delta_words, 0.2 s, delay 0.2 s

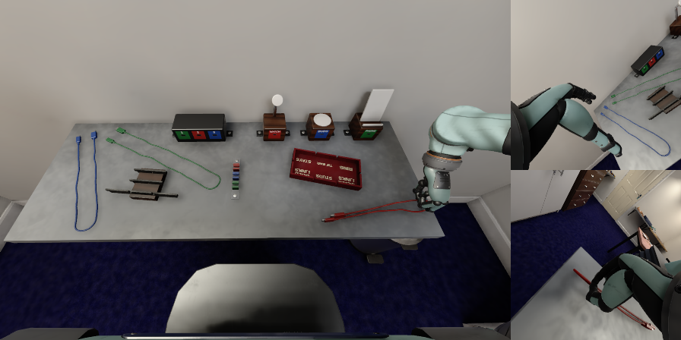R 425 487 191, 0 100 3, -5 3 -100, 0, tips 15 33 91, 16 43 92, 6 38 53. L -450 189 181, 0 100 0, 0 0 -100, 81, tips 13 10 103, 18 -89 104, 3 -90 105. Base. Head 0 50. Camera 515, 0 86 51, 100 0 0

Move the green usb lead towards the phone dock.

R right 5 down 30 away 19 tipnear 2 cw 2 open 1t505525480i506478480m500500500 L right 0 B500500500
